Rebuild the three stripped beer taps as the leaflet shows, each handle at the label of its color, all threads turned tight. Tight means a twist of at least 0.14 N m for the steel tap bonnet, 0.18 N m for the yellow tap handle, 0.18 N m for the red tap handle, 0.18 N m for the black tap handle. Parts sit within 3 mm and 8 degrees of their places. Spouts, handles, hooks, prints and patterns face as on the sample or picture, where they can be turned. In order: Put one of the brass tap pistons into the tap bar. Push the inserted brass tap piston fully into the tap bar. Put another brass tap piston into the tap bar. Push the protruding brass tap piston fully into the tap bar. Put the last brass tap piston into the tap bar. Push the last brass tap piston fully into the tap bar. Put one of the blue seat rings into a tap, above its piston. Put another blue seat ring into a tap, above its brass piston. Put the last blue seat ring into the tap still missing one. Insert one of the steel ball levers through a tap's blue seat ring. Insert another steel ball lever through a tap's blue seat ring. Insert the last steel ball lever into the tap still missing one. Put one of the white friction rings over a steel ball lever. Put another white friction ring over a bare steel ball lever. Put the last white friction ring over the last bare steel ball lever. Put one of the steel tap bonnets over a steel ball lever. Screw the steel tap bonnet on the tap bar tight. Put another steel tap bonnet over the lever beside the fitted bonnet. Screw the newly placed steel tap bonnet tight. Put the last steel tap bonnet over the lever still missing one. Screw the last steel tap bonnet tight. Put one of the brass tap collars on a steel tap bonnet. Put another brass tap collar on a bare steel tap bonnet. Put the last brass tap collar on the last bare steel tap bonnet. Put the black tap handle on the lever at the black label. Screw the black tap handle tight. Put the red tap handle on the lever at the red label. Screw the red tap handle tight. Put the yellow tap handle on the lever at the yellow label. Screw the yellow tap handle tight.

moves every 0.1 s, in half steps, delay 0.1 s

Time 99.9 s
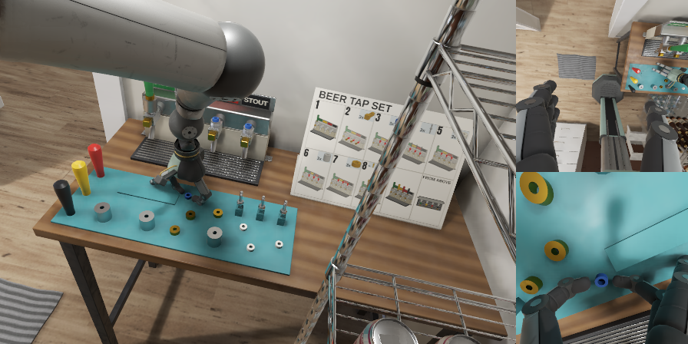C542 R474669410500600500415500553028t500476629i523603629m500522630r477602630e496551356 L356535439499600499599501483126t500576645i523426647m500426647r477426647e302454385

Rt500506501m500496501
Rt500509500m500492500
Rt500505500m500495500
Rt500501499i500498501m500498499r500499500
Rt500502499i500495504m500496498r500496503
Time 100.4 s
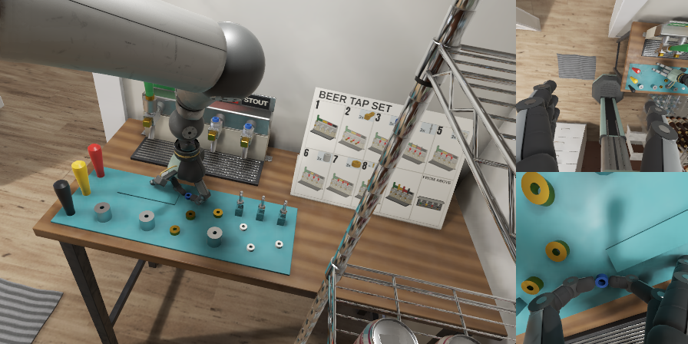C542 R474669410500600500415500553017t500482628i523602629m500516630r477601630e496551356 L357535439499600499599501483126t500576645i523426647m500426647r477426647e302454385

R497498498i500494505r500493506
R496474499500498500500i500494505m500496499r500494505e503482507
R495450504500494500500t500503499i500494505m500496499r500495503
R493442514500482500500t500504499i500494505r500496503
